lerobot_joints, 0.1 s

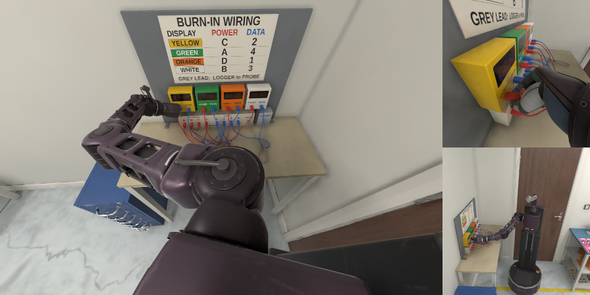R joints 78 8 101 62 -137 -53 134, 403 -611 145, 15 -65 -75, -97 -23 0, 5, tips 7 28 103, 12 54 107, 5 38 52, -9 36 47, -18 35 43. Torso joints 696. Base. Head -78 52. Camera 67 -75 609, 13 -60 -79, -98 -21 0
{"j1.pos": 77.5, "j2.pos": 8.1, "j3.pos": 100.9, "j4.pos": 62.0, "j5.pos": -137.3, "j6.pos": -52.7, "j7.pos": 134.5, "grip.pos": 6, "thumb_x.pos": 7.3, "thumb_y.pos": 28.0, "thumb_z.pos": 103.3, "index_x.pos": 12.4, "index_y.pos": 53.8, "index_z.pos": 106.9, "middle_x.pos": 5.2, "middle_y.pos": 37.8, "middle_z.pos": 52.3, "ring_x.pos": -8.8, "ring_y.pos": 36.4, "ring_z.pos": 47.2, "little_x.pos": -18.4, "little_y.pos": 35.0, "little_z.pos": 43.1, "t1.pos": 695.5, "forward.pos": 0.0, "left.pos": 0.0, "turn_left.pos": 0.0, "pan.pos": -77.9, "tilt.pos": 52.1}

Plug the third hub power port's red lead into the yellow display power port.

{"j1.pos": 78.6, "j2.pos": 6.7, "j3.pos": 100.6, "j4.pos": 64.8, "j5.pos": -137.1, "j6.pos": -52.1, "j7.pos": 133.2, "grip.pos": 20, "thumb_x.pos": 9.3, "thumb_y.pos": 18.1, "thumb_z.pos": 103.3, "index_x.pos": 12.4, "index_y.pos": 62.8, "index_z.pos": 104.9, "middle_x.pos": 5.2, "middle_y.pos": 37.8, "middle_z.pos": 54.3, "ring_x.pos": -8.8, "ring_y.pos": 36.4, "ring_z.pos": 48.2, "little_x.pos": -17.8, "little_y.pos": 34.3, "little_z.pos": 43.2, "t1.pos": 695.6, "forward.pos": -0.1, "left.pos": 0.1, "turn_left.pos": 0.0, "pan.pos": -77.9, "tilt.pos": 52.1}
